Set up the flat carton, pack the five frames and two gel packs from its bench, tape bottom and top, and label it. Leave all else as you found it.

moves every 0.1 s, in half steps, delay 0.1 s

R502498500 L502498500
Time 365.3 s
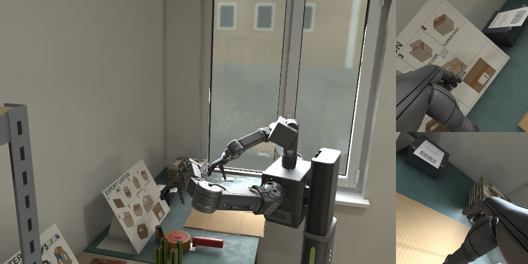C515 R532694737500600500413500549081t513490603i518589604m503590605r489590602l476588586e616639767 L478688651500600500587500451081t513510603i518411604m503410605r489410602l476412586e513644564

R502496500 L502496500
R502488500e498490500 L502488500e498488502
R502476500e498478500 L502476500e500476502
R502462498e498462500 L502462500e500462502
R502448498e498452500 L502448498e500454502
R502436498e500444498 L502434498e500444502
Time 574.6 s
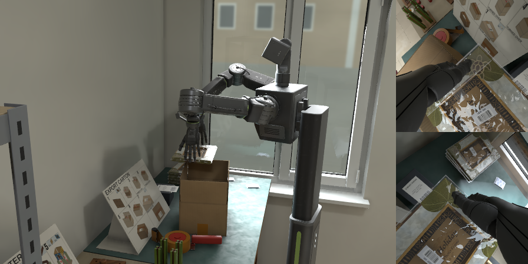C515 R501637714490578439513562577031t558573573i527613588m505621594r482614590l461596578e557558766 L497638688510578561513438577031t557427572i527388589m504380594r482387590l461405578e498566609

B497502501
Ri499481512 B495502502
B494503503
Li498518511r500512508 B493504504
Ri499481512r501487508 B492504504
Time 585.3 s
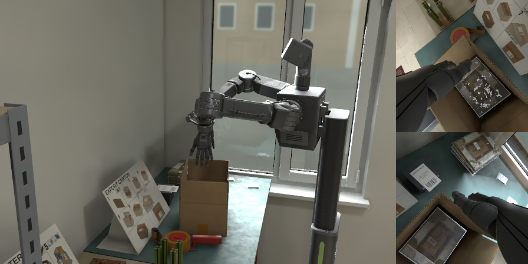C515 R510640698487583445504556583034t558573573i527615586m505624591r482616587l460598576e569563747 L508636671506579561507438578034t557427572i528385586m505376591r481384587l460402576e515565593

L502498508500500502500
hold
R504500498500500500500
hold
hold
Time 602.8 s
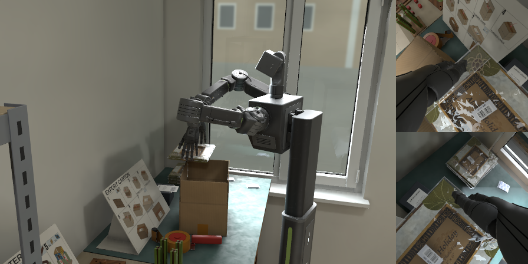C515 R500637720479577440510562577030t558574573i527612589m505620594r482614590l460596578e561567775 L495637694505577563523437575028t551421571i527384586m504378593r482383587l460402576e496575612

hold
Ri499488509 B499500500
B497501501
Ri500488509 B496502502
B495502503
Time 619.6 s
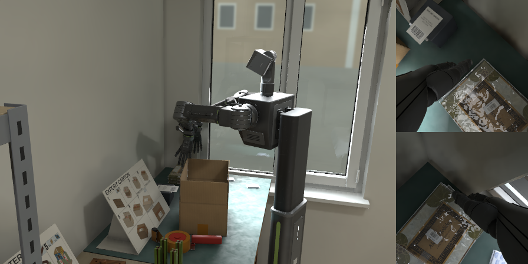C515 R497681817475576440514564575032t558574573i528616586m505621594r481616587l460598576e573601811 L488681785508576564527436572033t558426573i528384587m504376591r482383587l461402576e488599707

hold
hold
hold
hold
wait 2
R500498494
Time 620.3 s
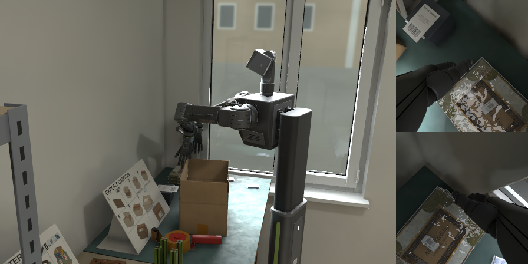C515 R497682819474576441513564576032t558574573i528616586m505621594r481616587l460598576e574602811 L488682785508576565528436572033t558426573i528384587m504376591r482383587l461402576e489600708

R500498492 L500498496
hold
hold
hold
hold
R498512500500498500500i500497503m500502497r501497503l500498502 L500512498i500502501m500503503r500503503l500502501
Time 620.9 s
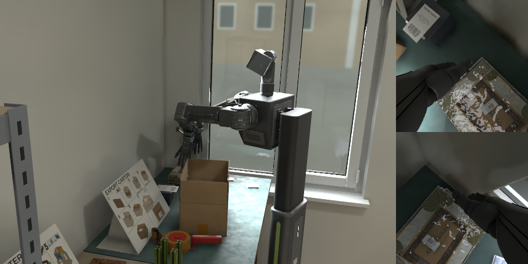C515 R497682818474576441513564576032t558574573i528616586m505621594r481616587l460598576e574602811 L487682785508576565528436572033t558426573i528384587m504376591r482383587l461402576e489600708

R494528504500494500500 L502530500500496500500
R492550506500492502500 L502552502500494500500i499503502l500502502
R490566506500492502500r500499501 L500568504500492500500t499500500i500501501r500502502l500501501
R494576504 L502576502t499500500r500500501
R496576498m500506494 L502576500
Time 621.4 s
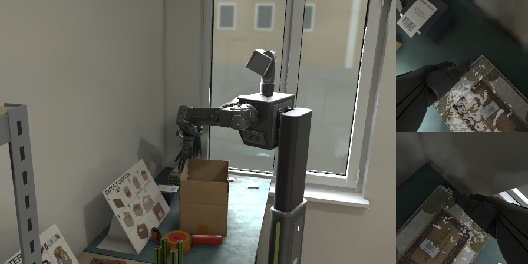C515 R495691820476576439510564576031t558574573i528613589m505621595r482614590l461596578e570610806 L487691786506576565525436573030t557426573i528387589m504379594r482387590l461404578e492607710

R500562492t499500500r500499501 L504562504t501500500
R500546486t498501500i499498501m500503496r500497502l501498501 L506546508t501500500
R500526478502500500500t497502499i499497503m500499501r500495504l501497502 L506526516r500500499
R498512472t496503499i499495504m500497502r501494504l501496503 L508512522
R498504472t501499500i500501499m500498502r500503498l499502499 L508504522e528528518
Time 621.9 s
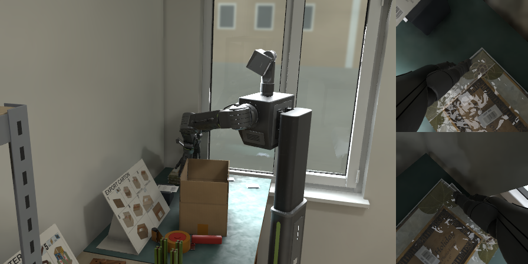C515 R494700817477576439509564576028t555575572i527610592m505622594r482610593l462593580e567617802 L488700789505576565525436573031t558426573i528387589m504379594r482386590l461404578e497614714

R498500476r500504497 L508500518e522526512
R498498480i500502497m500500499r499504497 Li499502502r500502502
Rm500500499 Li499504504
Ri500498502m500499500r499499501 Li499505505m500502502r500504504
Rm500498500r500498502 Li499506506m500503502r500505505
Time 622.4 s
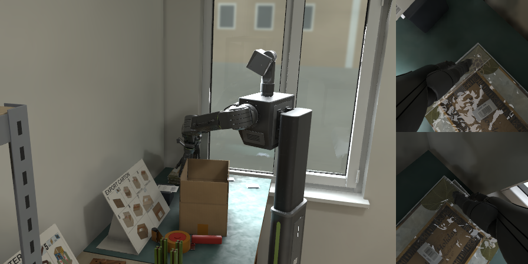C515 R494701816477577440510563577033t557574572i527615586m505623593r482617587l460596578e567616802 L488701791505577564525437574034t558426573i528383586m504377592r482383587l461404578e499617715

R500498490m500498500r500497502 Lm500504503r500506505
Ri500496503m500498500r500496503 Lr500507506
Ri501496504m500497499r500496503 Li499507505r500507506
R500494490i501495504r500496503 L504494504i499507505m501504503r500507506
R500482490m500498498r500495504 L504484504504500498500i499507505r500508506e498502496
R500466488i500494506r500494505 L504466502i499509506m501503503e488496490
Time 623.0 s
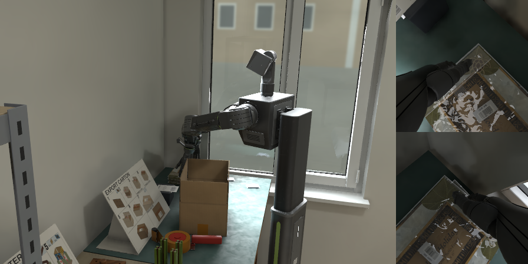C515 R494700816477577440510563577033t557574572i528616586m505621591r482617587l460596578e567616802 L488700791505577563525437574031t558426573i527385587m505379594r482385589l461404578e499617715

R500442478i500493506m500498502r499493506 L502440492i499509507
R500418462i500492507m500498502r499492507 L502416478r500507505
R500392446i500496503r500491508 L502392458i500503503r500508506
R500374430i500502498m501496504r500489509 L502376442i501496497
R500364420i500503497m501496505 L500364430i501494496r501509507e434402428
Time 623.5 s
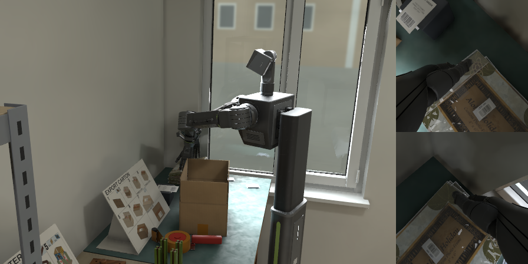C515 R494685810477577440510563577030t557574572i528609592m504622590r481618586l460596578e571603809 L488685785505577564525437574028t558426573i527393593m505379593r481385588l461404578e489607707

R500360414i500503497m501495506r501488510e512404514 L500360426m500504503e442400422
R500358412m500494506r501487510e510406506 L500358424r501510508e452396420
R500358412m500495505r501487510e506410498 L502358424e466388426
R500358412r501486510e504416494 L502358424m500505504r501511509e478382424
R500364410m500496505e502422488 L504362422r501512509e486386418
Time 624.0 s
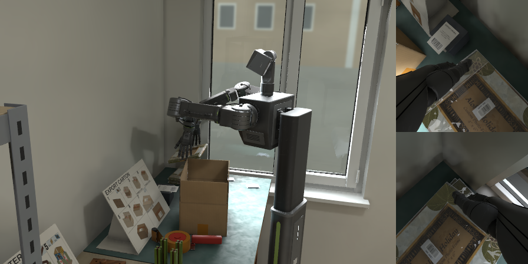C515 R493658795476577441510562578031t557574572i528612589m505621593r482616588l460596578e574584811 L488659771505577564525437573031t558426573i527388589m505378593r481384587l461404578e480586691

R500376402r501486510 L504374414r502513510l500501500e494390412
R500394392m500495504r501486510 L502394404m500506505e496412402
R497418376496498500500r501485510 L500418390r502514510e494440388
R497442362 L499444376m500506505e493464374
R497466348r502485510 L499466362r501515510
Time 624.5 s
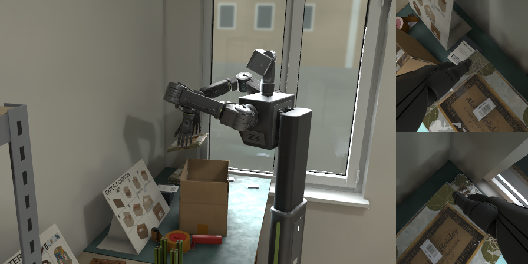C515 R493639776477577441509562578031t557574572i528612589m505621594r482615588l460596578e571572806 L487639751505577564525437574031t558426573i527388589m505379593r482385588l461405578e479569671

R497482338r502485510l501499500 L499484354r501515510
R497492334r502484511 L501492348r501515510l500499500
R497496338 L501496354r501515510
R499498360 L503498374r501515511l500500501
R502498390 L506498406
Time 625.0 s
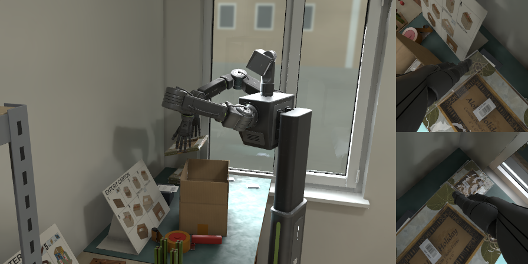C515 R492637747478577441509562578031t557574572i528612589m505621594r482615589l461595578e561568795 L486637722506577564525437573030t558426573i527388589m505379594r482385589l461404578e481573641

R502498430r502483511l499501500 L506500446m499506505r501516511
Ll499500500
Lr502517511
L506498504l500500499
Rm499495504r502482512 Lm499506504r502517511
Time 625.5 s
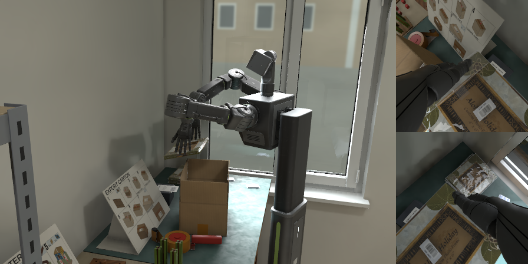C515 R492637740478577441509562578031t557574572i528612589m505621594r482615589l461596578e558567791 L486638715506577563525437574030t558426573i527388589m505379594r482386589l460404578e483576632

hold
R504498488 L506498504504498500500
R504496488496502504500r502481512 L508496506504498502500r502517511
R506494490496502506500l500499500 L510492508504498504500
R506490492498500510500 L510490508506498508500
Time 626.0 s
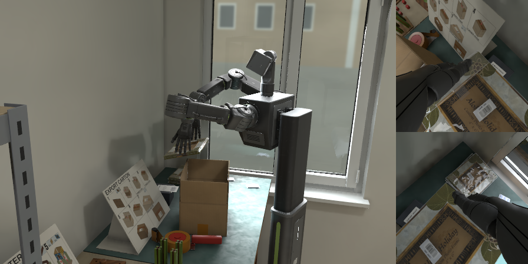C515 R493637739477577441509562578031t557574572i528612589m505621594r482615589l461596578e558567791 L487637714505577563526438574030t558426573i527388589m505380594r482386589l461405578e483575632

R508488490498500512500r502480513 L510488506506498510500m499505504r502518511e502490502
R508486490498502512500m500494504l500500499e508484500 L510486506508498510500
R508486488498502512500 L512486506508498510500
R506488490498502510500r502480513l500501500 L512488506508498508500l500500501
R504490490496500508500 L510490506506498506500r502519512
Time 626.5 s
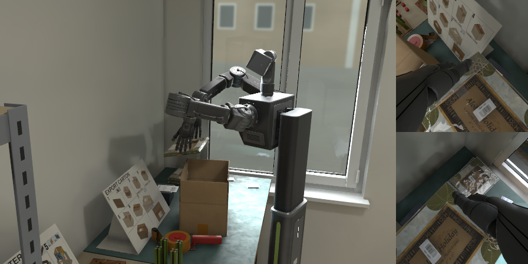C515 R493635739472577442504561579030t557574572i528612589m505620594r482615589l461595578e560564791 L487635714500576565530438573030t558426573i527388589m505379594r482385589l461404578e484574632

R504494492496500506500r502479513
hold
Rm499496504 Ll500500499
Lr502520512l500499499
Ll500500499
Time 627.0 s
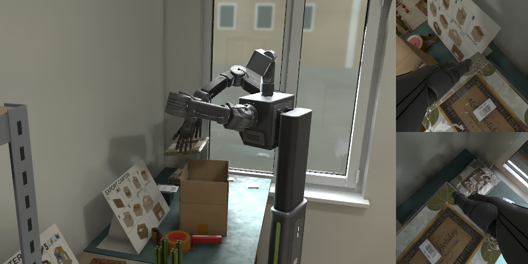C515 R494634739471576442503561579030t557574572i528612589m504620594r482614590l461596578e561563792 L488635714499576565530439573030t558426573i527388589m505379594r482385589l461404578e484574632

Rr503479512
Rm500496503 Lr502520513l500501500
hold
Ll500501501 B498501501
Lm500505504r503521513l500500501 B496502502
Rr502479512 B494502502
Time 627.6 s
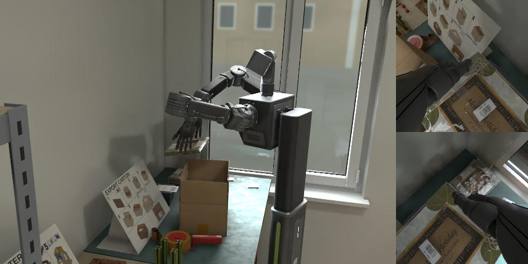C515 R494634739471576442503561579030t557574572i528612589m505620595r482614590l461596578e561563791 L488635713498576565530439573030t558426573i527388589m505380594r482386589l461405578e484574631

B494502502
Rm500497502 B493503503
Rl500500499 Ll500500499 B492504503
Lr502522512 B491504503
Lm499504503 B491504504
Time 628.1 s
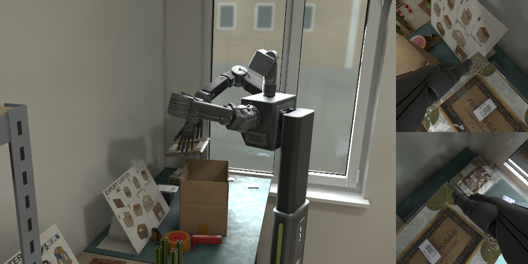C515 R496634734472576442502561579030t557574572i528612589m505620594r482614590l461595578e562563787 L490634709498576565530439573030t558426573i527388589m505380594r482386589l461405578e487574626

B490504504
Rm499497502 Ll500500501 B490504504
Rl500500501 B490504504
Lr502521513 B491504504
B491504504
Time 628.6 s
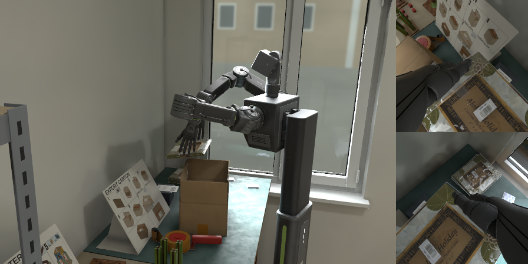C515 R498634728473576442501561579030t557574572i528612589m505620594r482614589l461596578e564563781 L492634702497576565528439574030t558426573i527388589m505380594r482386589l461405579e491574619

R500498490 Lm499503503 B492503503
Rr502478512 Lr502522513l499500499 B493503503
B494503503
Rm500498502 Ll500500499 B495503502
B496502501
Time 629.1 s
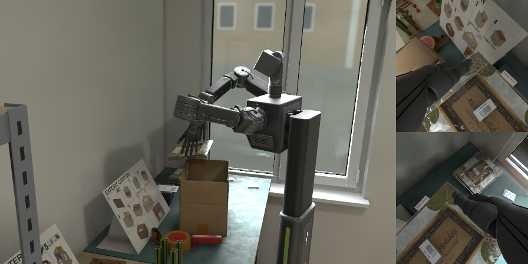C515 R499634723473576441500561579030t557574572i528612589m504620594r482614589l461596578e565563777 L494634697496576565528439574030t558426573i527388589m505379594r482386589l460405578e494574615

Rr502478513 Lm499504502 B497501501
Rl500499500 Lr502523513
hold
B499500501
B497501501
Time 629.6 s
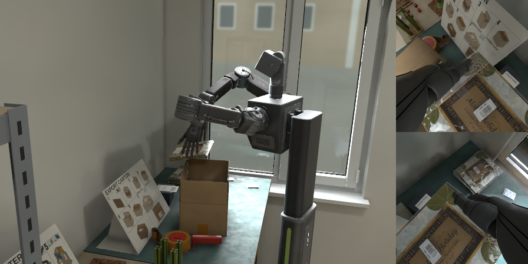C515 R500634722473576441499561579031t557574572i528612589m505621594r482614589l461595578e565563777 L495634696496576564527439574030t558426573i527388589m504380594r482386590l461405578e494573614

Rr503477514 B495502502
Rm500497503 Ll500500501 B494503502
Lm500502503 B493503503
B493503503
B492503503
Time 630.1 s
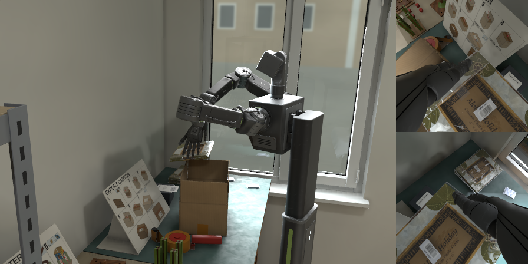C515 R501634718474576441499561579031t557574572i528612589m505621594r482614589l461595578e566563773 L497634692495576565527439574030t558426573i527388589m504380594r482386590l461405578e497574610

Rr502476514l500501500 Lm500503502 B491504503
B490504504
Lm500502501 B490504504
Rm500497502 Ll499499500 B490504504
B491504504
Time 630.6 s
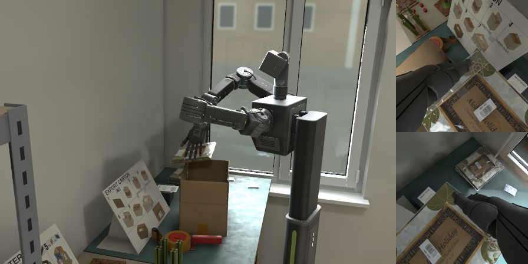C515 R504634712475576441498561579031t557574572i528612589m505621594r482614589l461596578e568563768 L499634686495576564526439575030t558426573i527388589m504380594r482386590l461405579e501574604

Rr502476513 B491504504
Rr502475513 B491504504
Lm501502502l500500499 B492504503
B493503503
Rr502476513l500499500 B494502502
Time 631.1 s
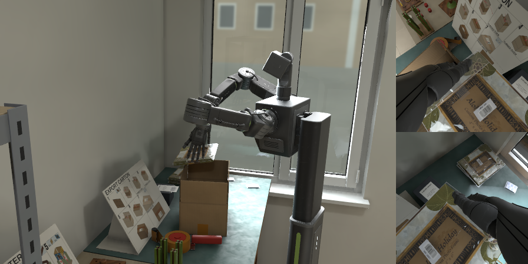C515 R506634707475576440497561579030t557574572i528612589m505620594r482613590l461596578e569563763 L502634681494576564525439575030t558426573i527388589m505379594r482386590l460404578e504574598

R502498490494502502500 Lr502523513 B495502502
Lm500502501 B497502501
Rl499500500 Lr502524513l500500501 B498501501
hold
hold
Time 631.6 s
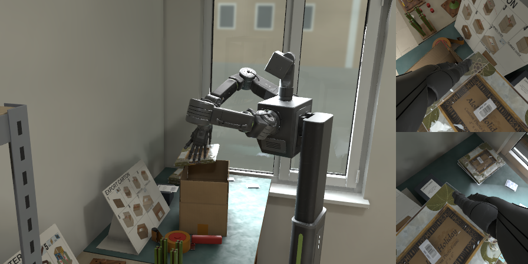C515 R507634704476576440496561579030t557574572i528612589m505620594r482613590l461595578e570563762 L503635678493576564524439575030t558426573i527388589m505379594r482386589l460404578e506574596

Rm500498501r502476514 Ll501500500 B499501501
Lm500502502r502524514l500499499 B497501501
B496502502
R504498488 Ll500500499 B495502502
Rm500499502 B494503502
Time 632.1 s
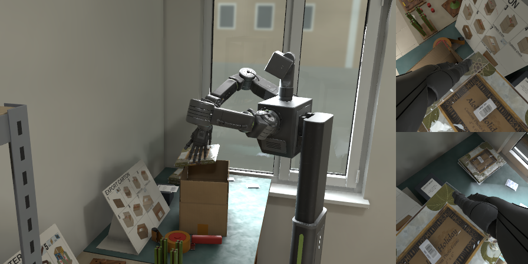C515 R507634703476576440496561579030t557574572i528612589m505620594r482614590l460595578e570563760 L504634677493576564524439575030t558426573i527388589m505379594r482386589l461403577e507574594

Lr502525514l500501501 B493503503
B492503503
Rl501500500 B491503503
B491504503
B491504504
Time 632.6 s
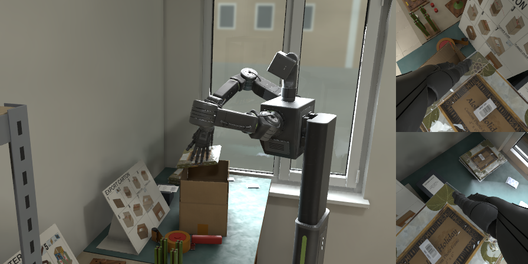C515 R510634698476576440495561579031t557574572i528612589m505621594r482614590l461595578e572563756 L506635672492576564523439576030t558426573i527388589m505379594r482386590l461404578e510574589

Lr502525514l500500499 B491504504
B490504504
Rr503475513 Ll500501500 B490505504
Rm499498501 B490504504
Rl499500500 B490504504
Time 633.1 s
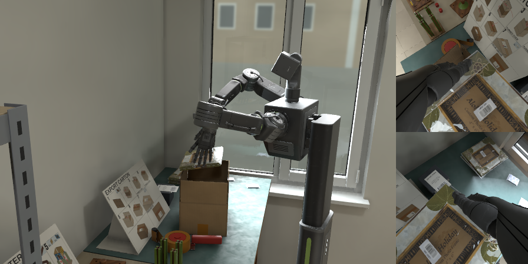C515 R512634692477576439494561579031t557574572i528612589m505621594r482614590l461595578e574563751 L509635666492576564522439576030t558426573i527388589m505379594r482386590l461404578e515574583

Lr502526514 B491504504
B491504504
B492503504
Rm500498501 B492503503
B493503502
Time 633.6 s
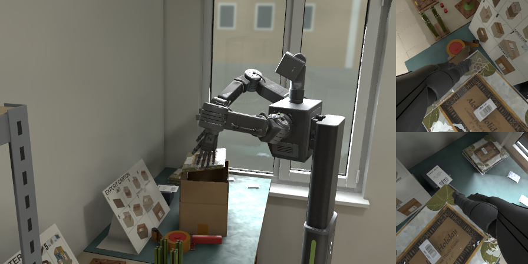C515 R515634686478576439493561579030t557574572i528612589m504620594r482613590l461595578e575563746 L512634660491576564521439576030t558426573i527388589m505379594r482386590l461405578e519574578

Rl499501499 B494503502
Rr502476513 B495502502
Rm500499501 B496502502
hold
Rm501499501
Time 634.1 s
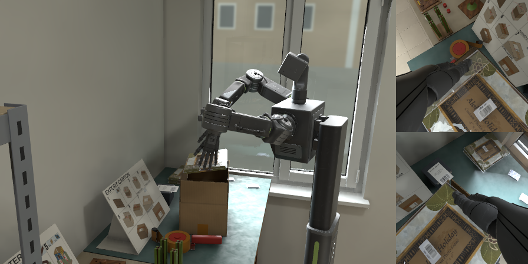C515 R516634683479576439492561579030t557574572i528612589m504620594r482614590l460596578e576563743 L514634656490576564521439576030t558426573i527388589m505379594r482386590l461405578e521574575

Rr502476514
hold
Rl501500500
Lr501526513
hold
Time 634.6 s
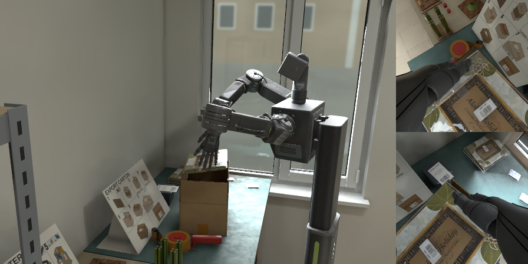C515 R516634683479576439492561579031t557574572i528612589m505621594r482614590l461596578e576563744 L514635657490576564521439576030t558426573i527388589m505380594r482386590l461405578e521574575

Rr503475514
Lm500501501r502525513
Rm500499502r502474514
Rr502474514l499500500
Ll500499500
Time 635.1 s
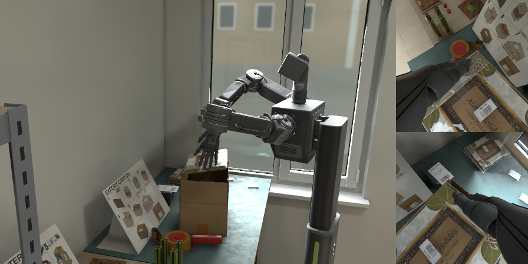C515 R516634683479576439492561579031t557574572i528612589m505621594r482614590l461596578e576563744 L514635657490576564521439576030t558426573i527388589m505380594r482387590l461405578e521574575

Rr502474514
Rl500499500
Rm500499500 Lm500501500r502524514
Rl500499501
R502502488m499498500 L504502510r503524514
R502514488r502475513 L502512508506500502500
R502530488 L502528508
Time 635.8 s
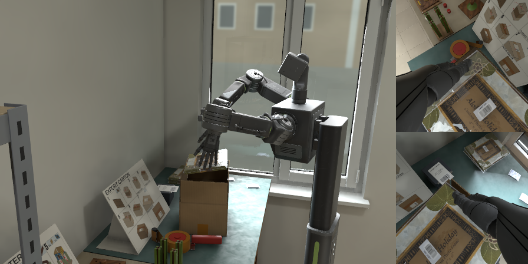C515 R516634683479576439492561579030t557574572i528612589m505620594r482614590l461595579e576563743 L514635657490576564521439576030t558426573i527388589m505379593r482386589l461404578e520574575

R504550488494504500500m500499501l500501500 L502550506
R504568488 L504568508m500501502r502526514
R504580490l500501499 L506580508
R504586490m500499502l499501498 L508586508
R504588490 L508586508m500502502l500501500e480530524
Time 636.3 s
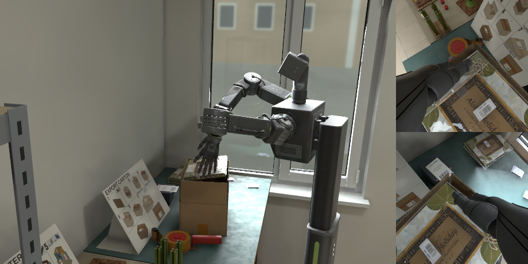C515 R516646682478576439493561579031t557574572i528612589m504621593r482614589l461596579e573569743 L513646656490576564522439576031t558426573i527388589m505379594r482386590l461404578e518579577

R506586490l499502498 L508586508m500502501r502526514e480528526
R506584488l500502498e480570500 L508584508e480530528
R506584488r502474514l500501499e484580504 L506582508e482546522
R504582488l500501498e486590506 L506580508l499500500e484552518
R504582490e492588506 L506580510e484558516
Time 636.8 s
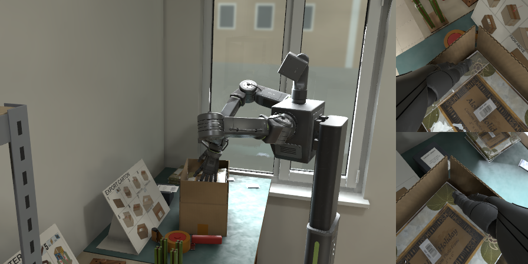C515 R517662682478576439493561579031t557574572i528612589m504621594r482614589l461595579e569581742 L514663656490576564522439576030t558426573i527388589m505380594r482386590l461405578e515586581

R502584490e490584500 L506582510e490564518
R504588490e494560498 L506586510e490566518
R502594488m501498501e498596496 L506592508e492568520
R504594488e500600496 L504592508e498572516
R504586488e506604496 L504584508
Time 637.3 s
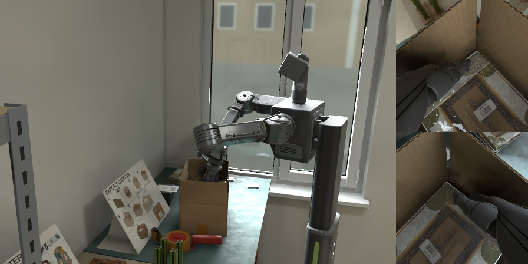C515 R517679682479576439493561579031t557574572i528612589m505621594r482614589l461595579e568597742 L514680656490576564522439576030t558426573i527388589m505380594r482386590l460405578e513598584

R504574490e508588494 L506572510r502525513
R504558490e508568494 L506556510
R504546490r502474515 L506544510
R502538488 L506536510l500499500
R502534490r502474514 L504532510r503524513
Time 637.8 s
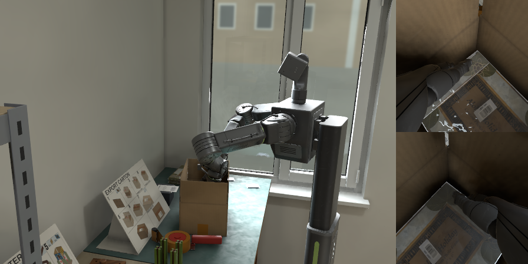C515 R517692683478576439493561579030t557574572i528612589m505620594r482614590l461595579e569609742 L514693656490576564522439576030t558426573i527388589m505380594r482387590l460405578e513605587

R502528492m500498501 L504526508
R502522496 L502520504m500500501
R504514504m499499501 L502512496
R506506508m499501500 L502504492e510510480
R506500510 L502500490m500500499r501522512e512510476
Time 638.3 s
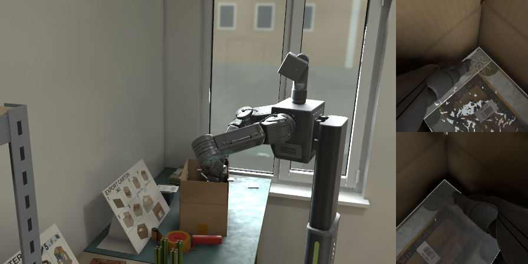C515 R517697683478576439493561579030t557574572i528612589m505619595r482610593l461596579e570612742 L514698655490576564522439576030t558426573i527388589m505379595r483389592l460404578e513608586

R504498508m500501499r502480510 L502498492m500499499e512510478
Rr501483508 Lm500500499r500517508e508508486
Rr501486507 Lr500514507
Rr501489505 Lm500499498r500512506
Rm500501500r501491505 Lm500497497r500509505
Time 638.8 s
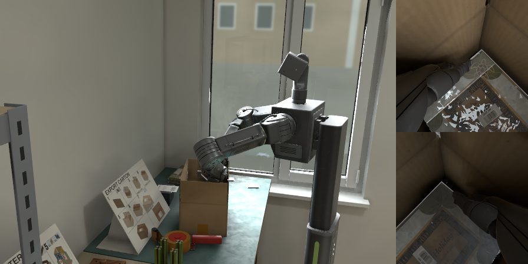C515 R517697685478575438493562578030t557574572i528612589m505620594r483605596l461596578e571612743 L514698653490576565522438576029t558426573i527388589m505382596r482395596l460404578e515609584

Rr501493504 Lm500496496
Rr500494503 Lm500495496r501507504
Rr500496502 Lr501505503
R504498500500500500500r500497502 Lr501503502
Rr500498501 Lr500502501
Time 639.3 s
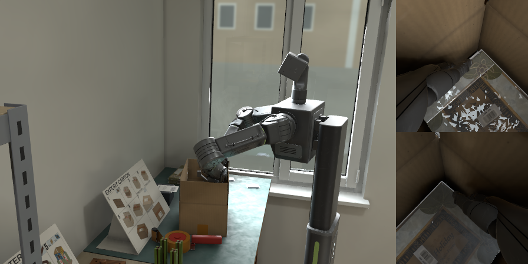C515 R517697685478575438493562578031t557574572i528612589m505621594r482607595l460596578e571612743 L514698653490575565521438575031t558426573i527388589m505378593r482394595l460404578e515609583

Rr500499501 Lr500501500
Rr500499500 Lr500499500
Rr500501499 Lm499500501r500499499
Ri500502498m500502497r499505496l499503497 Li500497498m500499499r500495496l500499498
Rr499506495 Lr500494495
Rm500502498r500507495 Li500498498r500493495
